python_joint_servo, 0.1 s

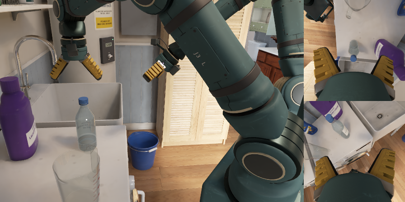R joints -23 16 -6 126 -39 6 32, 521 -35 1129, 55 36 -75, 36 -91 -18, 87. L joints 3 28 8 82 -24 73 -35, 592 234 1171, 0 0 -100, 73 68 0, 87. Torso joints 149. Camera 27 615 1388, 55 -74 -40, -79 -61 3
right.servo_j([-0.410, 0.279, -0.107, 2.204, -0.676, 0.099, 0.550])
right.gripper.move(0.087)
left.servo_j([0.044, 0.488, 0.131, 1.428, -0.426, 1.282, -0.611])
left.gripper.move(0.087)
torso.move(0.149)

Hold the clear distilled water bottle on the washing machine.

right.servo_j([-0.644, 0.428, -0.406, 2.227, -0.633, -0.245, 0.492])
left.servo_j([0.015, 0.551, 0.166, 1.371, -0.449, 1.302, -0.708])
